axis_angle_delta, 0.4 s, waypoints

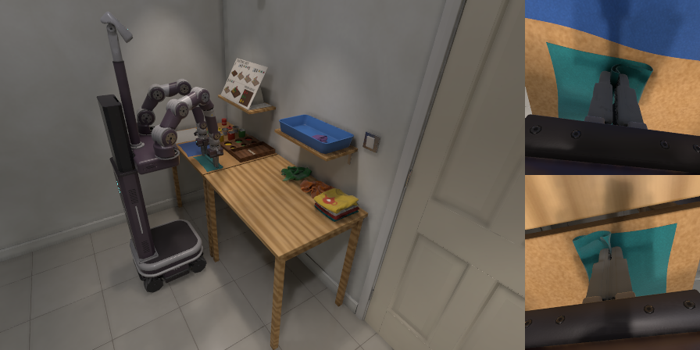R 394 -74 22, 0 4 -100, -100 0 0, 2. L 396 119 21, -1 -4 -100, 100 -1 -1, 9. Base. Camera -309 -1673 951, 48 72 -50, 83 -55 2

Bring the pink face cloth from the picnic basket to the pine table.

right position: -0.3 0.0 -0.1; rotation: -0.69 0.65 0.32 0.1; gripper: 2.7
left position: -0.3 0.1 0.2; rotation: 0.94 0.34 0.07 0.3; gripper: 2.4
